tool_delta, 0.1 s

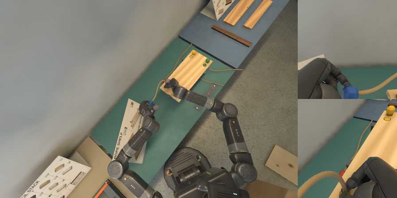R -17 1105 470, -63 77 11, 43 22 88, 0, tips 15 37 125, 16 53 126, 6 45 62, -10 43 56, -22 42 51. L -123 1012 309, 32 77 56, 87 0 -50, 13, tips 15 -27 124, 15 -65 125, 7 -45 62, -10 -43 56, -22 -42 51. Base. Camera 2162, -12 94 32, 99 13 0

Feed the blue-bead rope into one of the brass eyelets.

R500500500500500500500t504528487i506473487m500500501r500500500l501499500 L500500500500500500487t503474491i504525490m500500500r500501500l501501501 B500500500
